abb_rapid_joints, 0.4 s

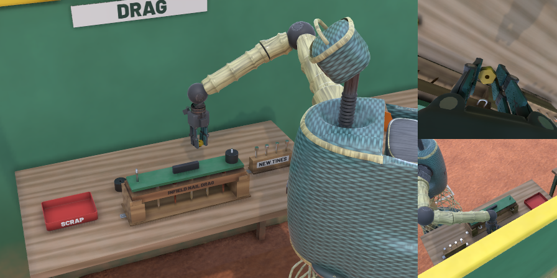R joints 133 62 26 107 -77 -62 -108, 662 -483 915, -1 1 -100, -66 -75 1, 31. Torso joints 670. Camera 27 1431 2116, 25 -82 -51, -96 -29 0
MoveAbsJ [132.9,61.8,25.6,107.1,-76.8,-62.0,-108.0], vmax, fine, tool0;
g_MoveTo 31.3;
Set_torso [669.7];

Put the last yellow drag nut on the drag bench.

MoveAbsJ [122.6,58.6,24.0,104.8,-80.5,-50.5,-83.5], vmax, fine, tool0;
g_MoveTo 0.4;
